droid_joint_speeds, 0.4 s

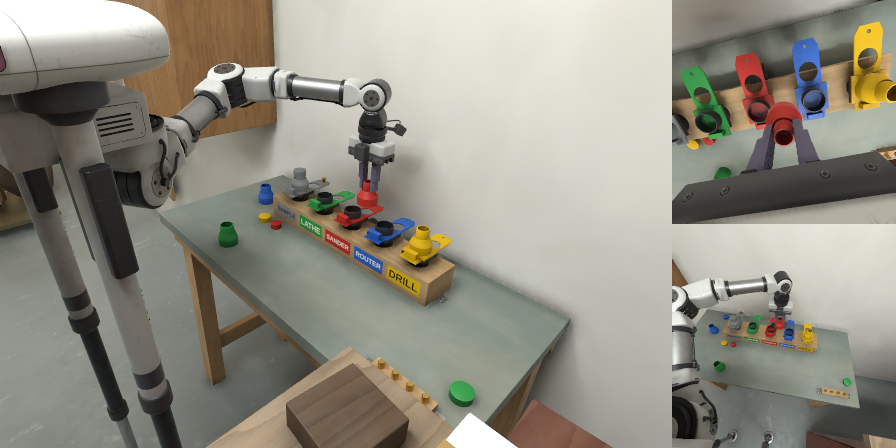R joints -27 108 89 96 73 89 -63, 723 -202 213, 0 0 -100, -10 -99 0, 26. Torso joints 641. Base. Camera -78 -742 640, 68 54 -49, 64 -77 3

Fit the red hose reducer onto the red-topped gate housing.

[-0.25, -0.07, 0.05, 0.11, 0.08, -0.07, 0.15, 0.88, 0.000, 0.000, 0.000, 0.000]
